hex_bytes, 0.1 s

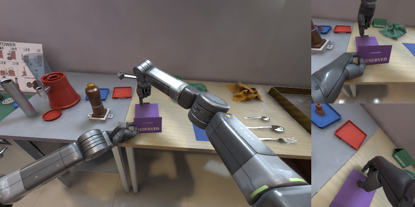R -57 461 550, 3 96 -27, -10 27 96, 17, tips 15 25 125, 15 69 125, 7 44 74, -10 40 66, -21 39 60. L -56 496 339, 64 76 10, 22 -6 -97, 0, tips 33 -79 95, 29 -110 121, 5 -40 64, -10 -37 58, -22 -38 54. Base. Camera 1280, 3 65 76, 100 -5 0

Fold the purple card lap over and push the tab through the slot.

80180083F8138037FDD45800800800800800800800800800800800800800800800800800800800800800FFF800800800800800800800800800800800800800800800800800800
